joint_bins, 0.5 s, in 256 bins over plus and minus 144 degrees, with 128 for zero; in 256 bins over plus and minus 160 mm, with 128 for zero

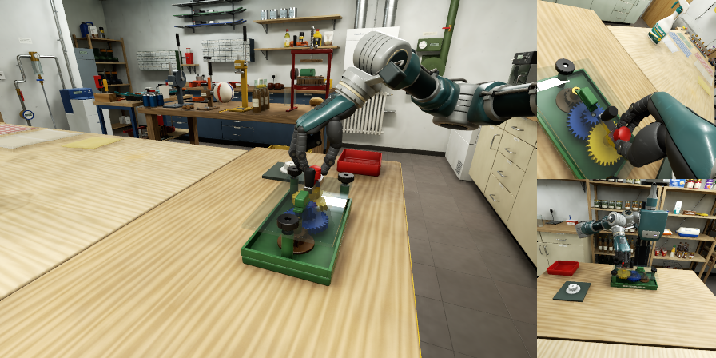R joints 60 62 -49 124 67 -79 33, 491 -165 110, -1 0 -100, 92 39 -1, 15, tips 15 31 124, 24 61 126, 6 62 125, -10 43 56, -22 42 51. Torso joints 654. Base. Camera 383 331 290, 35 -86 -37, -93 -38 -1

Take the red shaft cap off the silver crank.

130 127 129 128 130 126 128 0 128 128 128 128 128 128 127 127 127 128 128 128 128 128 128 128 128 128 128
